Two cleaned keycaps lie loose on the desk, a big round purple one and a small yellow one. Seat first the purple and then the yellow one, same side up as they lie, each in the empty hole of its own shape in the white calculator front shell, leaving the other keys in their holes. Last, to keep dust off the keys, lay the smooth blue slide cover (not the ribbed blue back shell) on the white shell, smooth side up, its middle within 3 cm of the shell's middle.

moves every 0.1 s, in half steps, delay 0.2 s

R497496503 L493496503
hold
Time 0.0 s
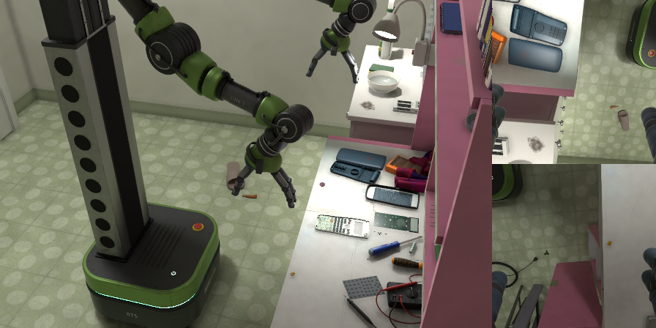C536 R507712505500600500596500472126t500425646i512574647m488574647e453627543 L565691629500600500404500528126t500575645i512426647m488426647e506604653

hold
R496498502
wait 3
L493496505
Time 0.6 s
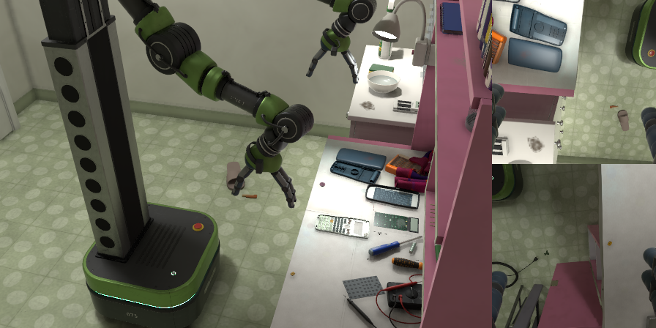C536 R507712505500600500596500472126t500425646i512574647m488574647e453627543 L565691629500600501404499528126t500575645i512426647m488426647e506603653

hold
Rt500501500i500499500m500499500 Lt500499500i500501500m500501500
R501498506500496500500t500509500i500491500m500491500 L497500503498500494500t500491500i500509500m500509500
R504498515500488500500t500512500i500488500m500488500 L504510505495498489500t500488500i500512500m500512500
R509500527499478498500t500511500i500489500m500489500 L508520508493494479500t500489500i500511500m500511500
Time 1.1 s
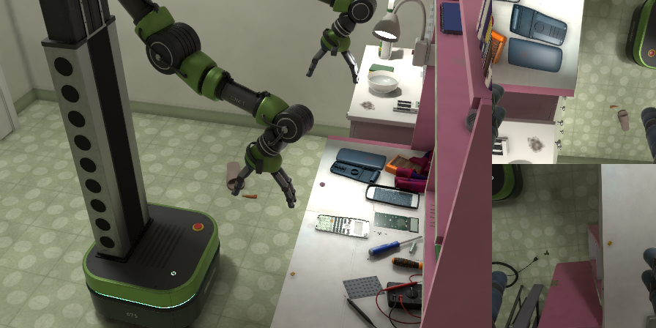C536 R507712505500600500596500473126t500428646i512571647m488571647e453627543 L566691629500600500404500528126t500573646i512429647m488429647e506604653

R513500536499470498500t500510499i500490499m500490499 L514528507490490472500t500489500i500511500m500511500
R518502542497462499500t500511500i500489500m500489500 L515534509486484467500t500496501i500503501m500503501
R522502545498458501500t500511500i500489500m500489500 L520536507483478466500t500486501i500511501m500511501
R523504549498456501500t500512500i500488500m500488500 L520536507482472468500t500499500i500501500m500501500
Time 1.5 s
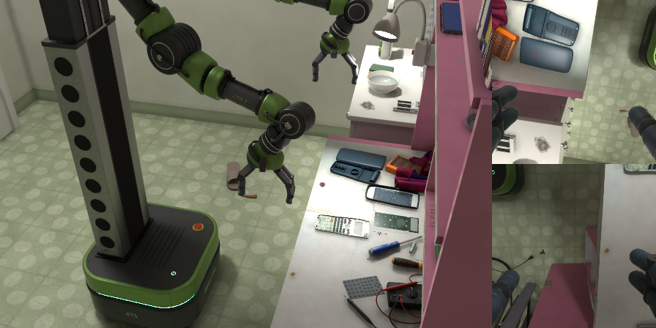C536 R509712510500600500599500489096t500443646i512556647m488556647e454629547 L569696629515599495404516522099t500559646i512442647m488442647e497619658

R523504549500456500500t500511497i500489496m500489496 L521534504481468471500t500489500i500509500m500509500
R523504549499456498500t500511492i500489491m500489491 L519530505480468474500t500503499i500499499m500499499
R522502547500456500500t500513486i500487485m500487485 L519528503479466476500t500493500i500505500m500505500
R522502547499456498500t500512487i500488488m500488488 L517526504475466478500t500505499i500497499m500497499
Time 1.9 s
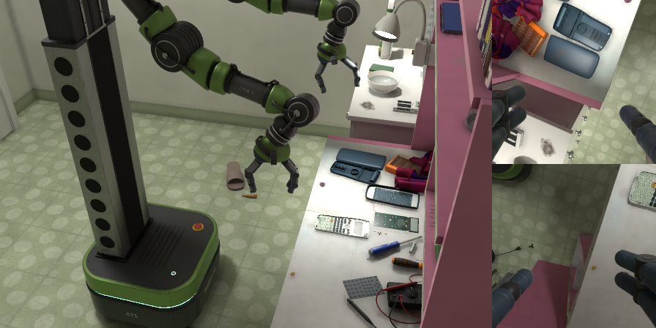C536 R513713518500600500599500513071t500455644i512543645m488543645e455631554 L573701630532594490406533505086t500551647i512448648m488448648e489628663

R521502548500454500500t500511491i500489492m500489492 L515526504474466481500
R521504550499454498500t500510496i500490497m500490497 L512524503473466483500
R523502549498456501500t500509499i500489499m500489499 L512522503473466483500i500498500m500498500
R523504549497456499500t500502500i500499500m500499500 L512522503472466486500
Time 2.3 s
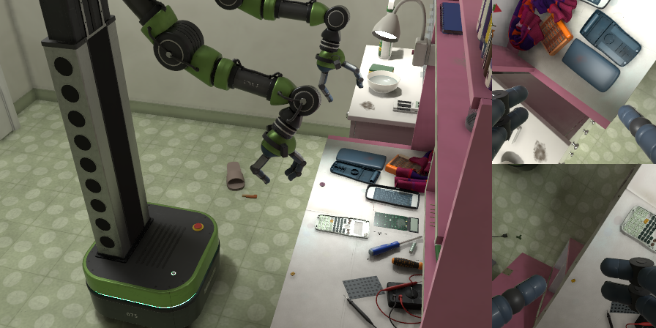C536 R518714526500600500592500540041t500470630i512528631m488528631e455632560 L576706630547587485412543480091t500554646i512447647m488447647e483634667

R522504547500456500500t500507497i500496498m500496498 L512522503470466487500
R522504547500456500500t500504500i500496500m500496500 L512520502469466489500
R522504547499456498500t500505500 L512520502469468489500
R522504547499454498500t500502500i500498500m500498500 L510518502467468490500
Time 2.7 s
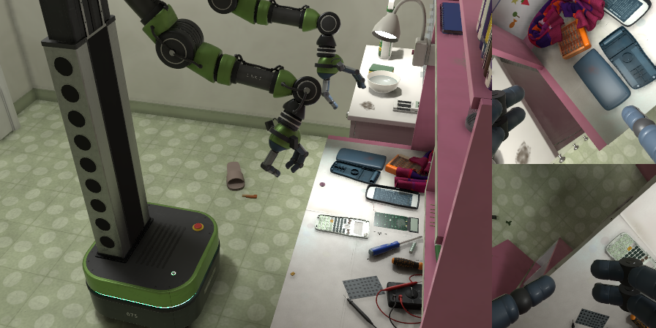C536 R522715534501600499577500563027t500478629i512522630m488522630e455633565 L579710630557580482423544454093t500556646i512445647m488445647e479638670

R522504547497454499500t500510495i500493497m500493497 L510518502467468490500
R522502547498456501500t500503499i500498499m500498499 L510516502466468493500
R522504547498456501500t500506498i500495499m500495499 L510516502466470493500
R522504547500456500500t500496503i500502502m500502502 L510516502466472493500
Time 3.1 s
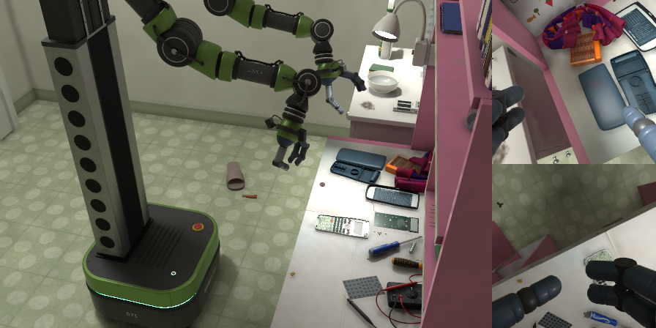C536 R527716543501600498557501582014t500485627i512516629m488516629e454634570 L582714630565573479437537432093t500556646i512445647m488445647e476640673

R522504547499456498500 L507514501467474495500
R522504547499456498500 L507512501470476496500
R522504545499456498500 L505510502474480496500
R522504545500454500500i500501500m500501500 L503506503479484496500
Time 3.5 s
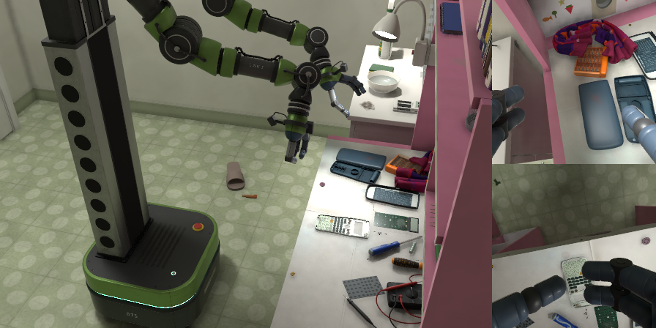C536 R532717551501600498532501595016t500483629i512516630m488516630e454635574 L584717631571566477451523416093t500556646i512445647m488445647e475641674

R522504547500454500500 L503504501481486497500
R522504547498456501500 L502502499488490498500
R522504547497456499500
R522504545499456498500 L497498499497498499500
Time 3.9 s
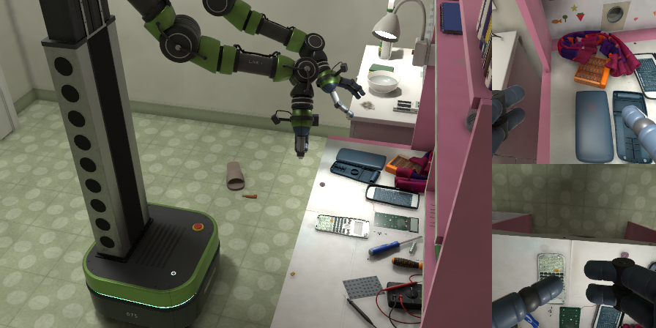C536 R536718559501600498505502600018t500482629i512517630m488517630e454635578 L585719631575562476461512409093t500556646i512445647m488445647e475640674

R522504545499456498500
R523502544500456500500
R522502547500454500500
R522502547500454500500
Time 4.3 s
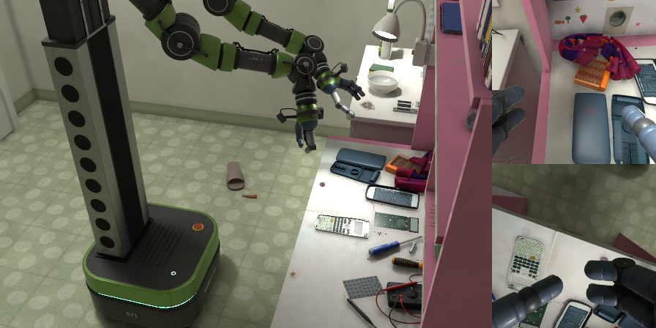C536 R541719569502600498474503597018t500482629i512517630m488517630e454635581 L586719631576561476462510408093t500556646i512445647m488445647e475640674

R522504547499456498500
R522504545497458499500
R520502541499460498500
R518502536500464500500
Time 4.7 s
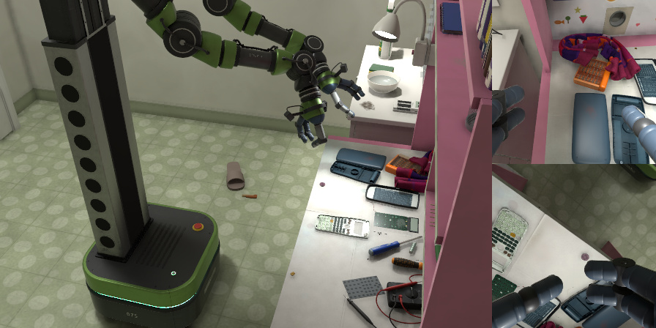C536 R546720577502600497449503586018t500482629i512517630m488517630e454634584 L586719631575561476462510408093t500556646i512445647m488445647e475640674

R515502530500468500500
R513502525500474500500
R509502522500478500500
R507498517499486498500
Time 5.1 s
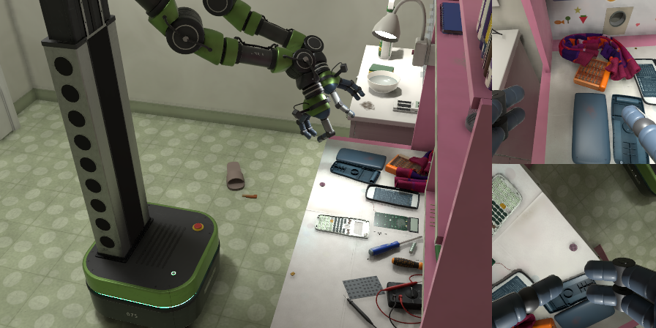C536 R549721583502600497433504574018t500482629i512517630m488517630e456633586 L586719631575561476462510408093t500556646i512445647m488445647e475640674

R501498508499492498500
hold
hold
hold
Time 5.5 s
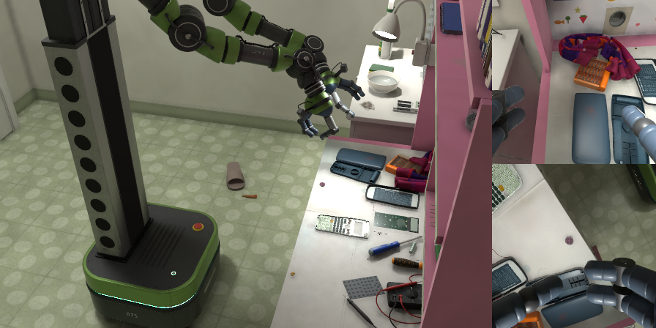C536 R550721585503600497427504569018t500482629i512517630m488517630e456632587 L586719631575561476462510408093t500556646i512445647m488445647e475640674

hold
hold
R495496498 L496494500
hold
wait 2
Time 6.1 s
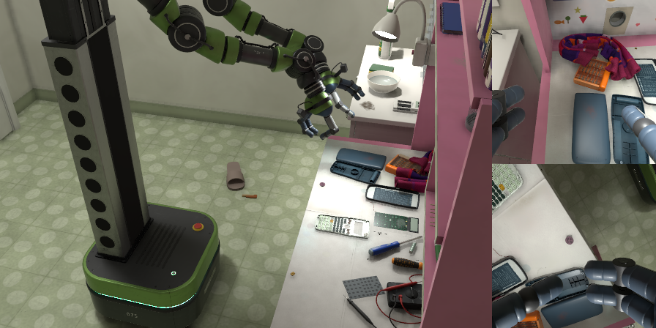C536 R550721585503600497427504568018t500482629i512517630m488517630e456633586 L585719631575561476462510408093t500556646i512445647m488445647e475641675

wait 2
R497496499
L497496499
Re499510498 Le500510500
Re497516499 Le496518500
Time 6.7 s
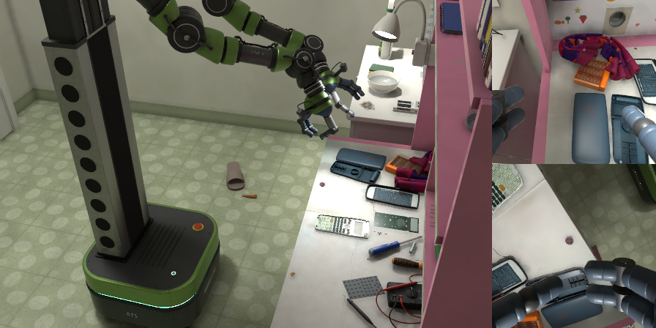C536 R550721585503600497427504568018t500482629i512517630m488517630e456633586 L585718631575561476462510408093t500556646i512445647m488445647e475641675

R496498500e495524498 Le492524501
Re495524498 Le492524501
Re495526498 Le492528501
Re495530498 L497496499e490532502
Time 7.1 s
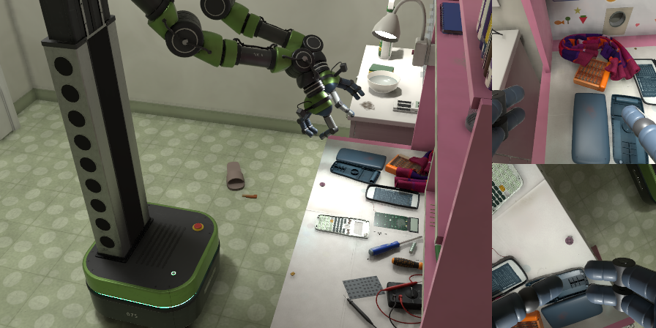C536 R550721585503600497427504568018t500482629i512517630m488517630e454637586 L585718631575561476462510408093t500556646i512445647m488445647e473645675

Re495534498 Le490536502
Re495538498 Le488540503
Re495540498 Le490542502
R497496499e495542498 Le490544502
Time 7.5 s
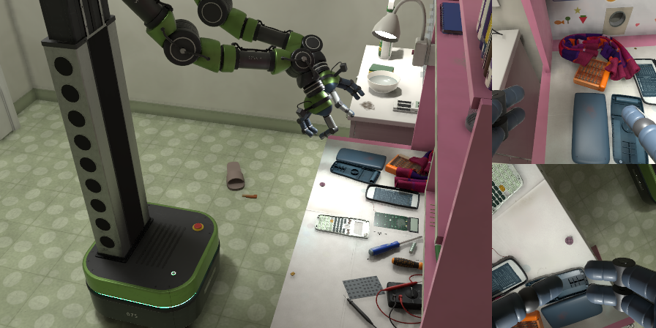C536 R550721585503600497427504568018t500482629i512517630m488517630e452644586 L585718631575561476462510408093t500556646i512445647m488445647e470651675

Re497544497 Le490548502
Re497548499 Le490550502
R497498499e499550498 Le492552501
Re499550498 Le494552501
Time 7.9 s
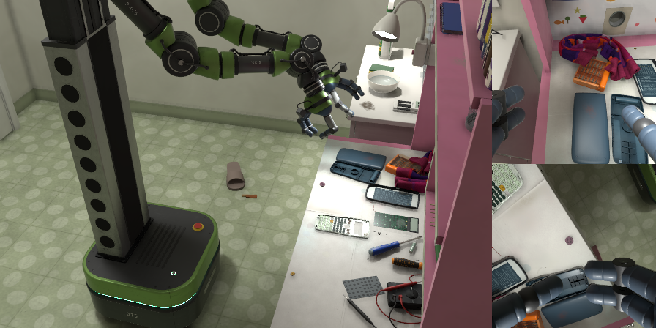C536 R550721585503600497427504569018t500482629i512517630m488517630e450652585 L585718631575561476462510408093t500556646i512445647m488445647e467660676

Re502548499 Le494552501
Re502548499 Le496550502
Re504546500 Le498550501
Re504546500 Le500550500
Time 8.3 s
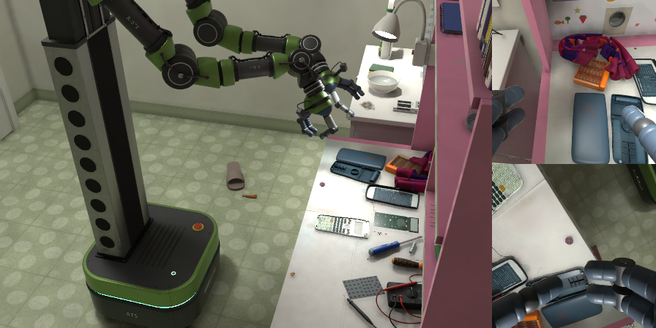C536 R550721585503600497427504569018t500482629i512517630m488517630e449662585 L585718631575561476462510408093t500556646i512445647m488445647e465670676

Re506546499 Le500550500
Re506546499 Le502550499
Re509544501 Le504550498
Re509544501 Le504548498
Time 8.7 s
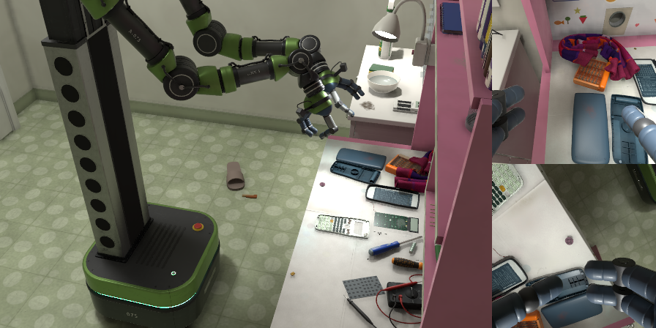C536 R550721585503600497427504568018t500482629i512517630m488517630e449670585 L585718631575561476462510408093t500556646i512445647m488445647e464679676

Re511542500 Le506548499
Re511542500 Le506546499
Re512540502 Le508546499
Re513540501 Le508546499
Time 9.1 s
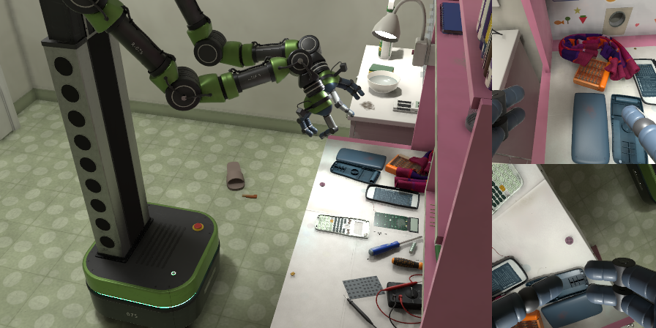C536 R550721585503600497427504568018t500482629i512517630m488517630e450679585 L585718631575561476462510408093t500556646i512445647m488445647e465688676

Re513540501 Le510546498
Re513540501 Le512546497
Re516540502 Le512544497
Re516538502 Le512544497
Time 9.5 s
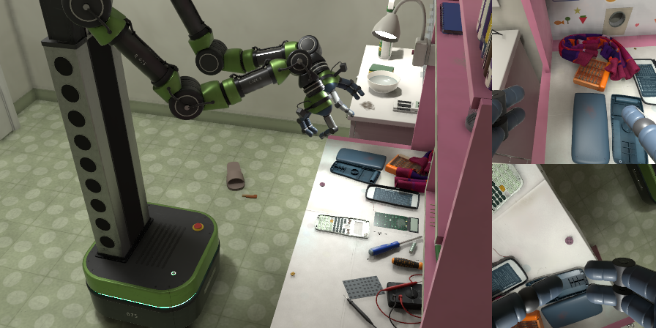C536 R550721585503600497427504568018t500482629i512517630m488517630e452686586 L585718631575561476462510408093t500556646i512445647m488445647e466696676

Re516538502 Le514544498
Re516538502 Le514544498
R497500499e518538501 Le516544497
Re518536501 Le516542497
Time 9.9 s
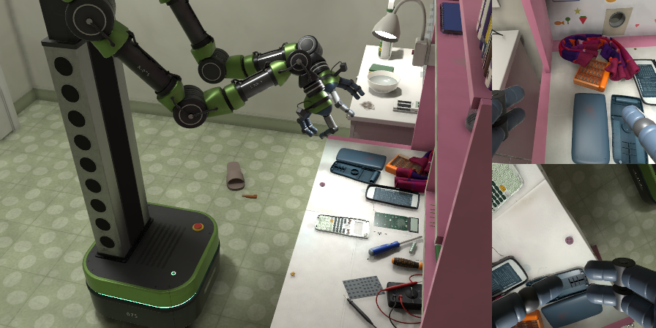C536 R550721585503600497427504568018t500482629i512517630m488517630e454694586 L585718631575561476462510408093t500556646i512445647m488445647e467704676

Re518534501 Le518540497
Re518530501 Le516536497
Re516526502 L497500499e514530498
Re513520501 Le514526496
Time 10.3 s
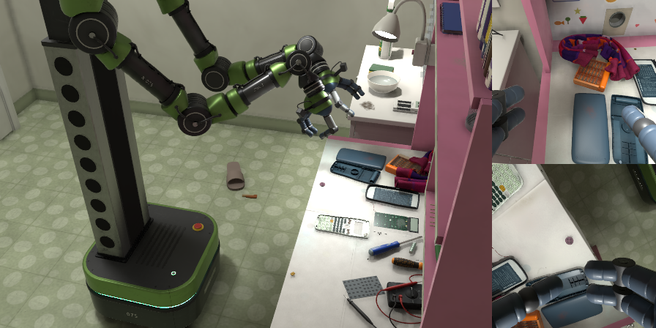C536 R550721585503600497427504568018t500482629i512517630m488517630e457700586 L585718631575561476462510408093t500556646i512445647m488445647e470712676

Re512518502 Le512522497
Re511516500 Le512518497
R497500499e509512501 Le510516498
Re509510501 L497500499
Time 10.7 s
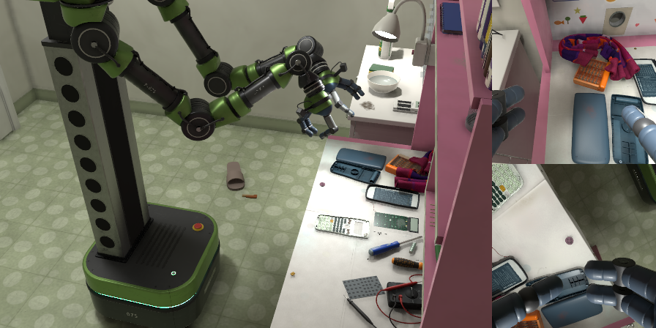C536 R550721585503600497427504568018t500482629i512517630m488517630e458704587 L585718631576561476463510408093t500556646i512445647m488445647e471716675

hold
R498500501
Re504502500 Le506504499
hold
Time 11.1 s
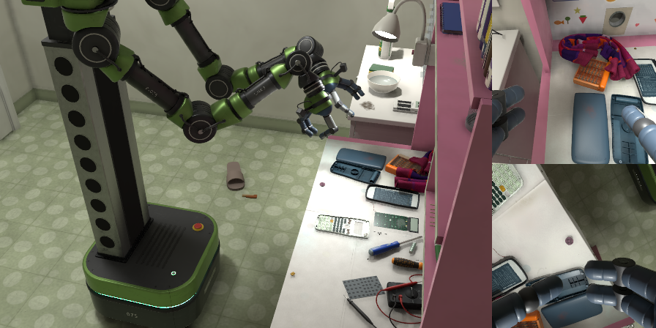C536 R550721585503600497427504568018t500482629i512517630m488517630e459706587 L585718631575561476462510408093t500556646i512445647m488445647e472718675

R497500499
hold
hold
R497502499 L497500499
R497512499e502510499 L497512499e502510499
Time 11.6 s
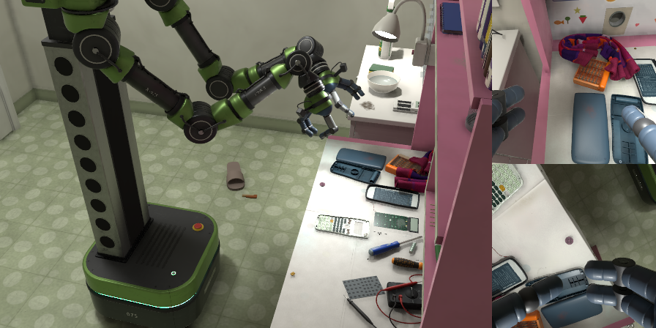C536 R550721585503600497427504568018t500482629i512517630m488517630e460706587 L585718631575561476462510408093t500556646i512445647m488445647e472719675

R497528499e504526498 L497528499e504528498
R497546499e502544499 L497546499e502544499
R497558499e499552498 L498558501e500552500
R497558499e499552498 L498558501e500552500
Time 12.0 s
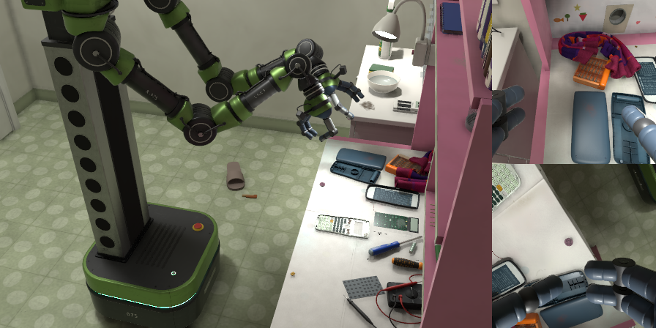C536 R550727585503600497427504568018t500482629i512517630m488517630e459710587 L585724631575561476462510408093t500556646i512445647m488445647e472723675

R498556501e499550498 L497556499e500550500
R498548501e502548499 L497548499e502548499
R498548501e504546498 L497548499e504548498
R499546498e504548498 L497546499e504548500
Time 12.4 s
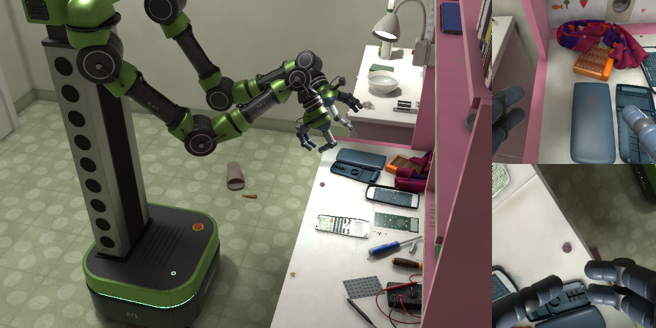C536 R550736585503600497427504569018t500482629i512517630m488517630e459720587 L585733631575561476462510408093t500556646i512445647m488445647e472732675

R499548498e504548498 L497548499e504548498
R497540499e506546499 L497540499e506548499
R497528499e506536499 L497526499e508538499
hold
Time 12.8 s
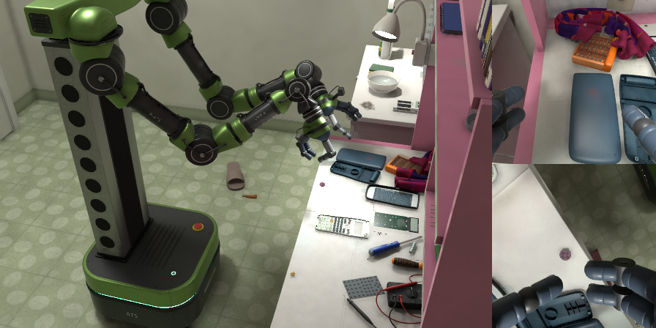C536 R550744585503600497427504568018t500482629i512517630m488517630e459729587 L585742631575561476462510408093t500556646i512445647m488445647e472741675

hold
hold
hold
hold
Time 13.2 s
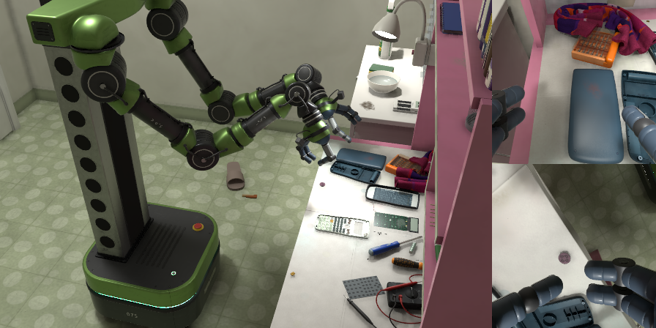C536 R550746585503600497427504568018t500482629i512517630m488517630e460731587 L585743631575561476462510408093t500556646i512445647m488445647e473744675

L500500500
R500504500500496500500
R503510501500490500500
R507520501500484500500
R511530500500476500500
